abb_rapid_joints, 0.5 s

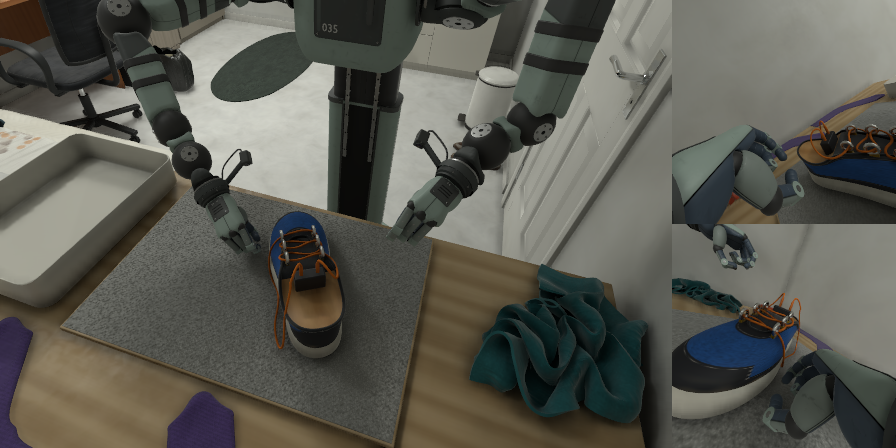R joints 81 40 57 94 -7 0 -67, 515 -45 31, -7 55 -83, 83 49 26, 9, tips 15 24 91, 15 55 92, 5 36 62, -9 33 56. L joints 126 29 -9 117 -53 27 -48, 529 195 156, 33 -47 -82, -90 11 -43, 7, tips 15 -26 91, 15 -54 92, 6 -37 62, -8 -34 55. Torso joints 743. Base. Camera 939 224 582, -68 -19 -71, -30 95 3
T_ROB_R: MoveAbsJ [81.3,40.5,57.4,94.4,-6.7,-0.2,-66.5], vmax, fine, tool0;
T_ROB_R: g_MoveTo 8.8;
T_ROB_R: Set_thumb [14.7,24.2,90.5];
T_ROB_R: Set_index [14.6,54.9,91.5];
T_ROB_R: Set_middle [5.2,36.3,62.2];
T_ROB_R: Set_ring [-8.7,33.4,55.7];
T_ROB_L: MoveAbsJ [126.4,29.0,-9.5,117.2,-52.9,26.5,-47.5], vmax, fine, tool0;
T_ROB_L: g_MoveTo 6.9;
T_ROB_L: Set_thumb [14.7,-25.5,91.0];
T_ROB_L: Set_index [14.8,-53.6,91.8];
T_ROB_L: Set_middle [5.6,-36.5,61.9];
T_ROB_L: Set_ring [-8.0,-33.6,55.4];
Set_torso [743.2];
Set_base [0.0,0.0,0.0];

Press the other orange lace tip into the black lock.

T_ROB_R: MoveAbsJ [77.6,37.7,60.0,103.3,-8.7,23.0,-63.4], vmax, fine, tool0;
T_ROB_R: g_MoveTo 9.0;
T_ROB_R: Set_thumb [14.7,24.1,90.5];
T_ROB_R: Set_index [14.6,54.7,91.5];
T_ROB_R: Set_middle [5.1,36.3,62.8];
T_ROB_R: Set_ring [-8.7,33.2,55.3];
T_ROB_L: MoveAbsJ [126.9,29.0,-9.7,117.3,-52.8,26.3,-47.3], vmax, fine, tool0;
T_ROB_L: Set_thumb [14.6,-25.5,91.0];
T_ROB_L: Set_index [14.7,-53.0,92.0];
T_ROB_L: Set_middle [5.6,-36.4,61.3];
T_ROB_L: Set_ring [-8.0,-33.7,55.1];
Set_torso [740.9];
